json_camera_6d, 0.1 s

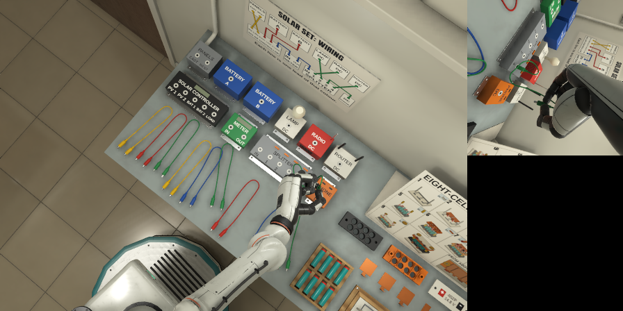R 265 97 1245, 89 -17 43, -33 -89 32, 0, tips 24 54 154, 26 78 156, 9 64 89, -15 61 79, -31 59 72. Base. Camera 1404, 1 -16 -99
{"arm": {"position": [0.265, 0.097, 1.245], "rotation": [-0.323, 0.424, 0.846, -0.325, -0.889, 0.321], "gripper": 0.000, "thumb": [0.024, 0.054, 0.154], "index": [0.026, 0.078, 0.156], "middle": [0.009, 0.064, 0.089], "ring": [-0.015, 0.061, 0.079], "little": [-0.031, 0.059, 0.072]}, "base": [0.000, 0.000, 0.000]}

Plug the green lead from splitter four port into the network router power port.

{"arm": {"position": [0.296, 0.075, 1.246], "rotation": [-0.295, 0.375, 0.879, -0.429, -0.874, 0.229], "gripper": 0.001, "thumb": [0.026, 0.064, 0.149], "index": [0.028, 0.069, 0.151], "middle": [0.009, 0.064, 0.089], "ring": [-0.015, 0.062, 0.079], "little": [-0.030, 0.059, 0.072]}, "base": [0.000, 0.000, 0.000]}
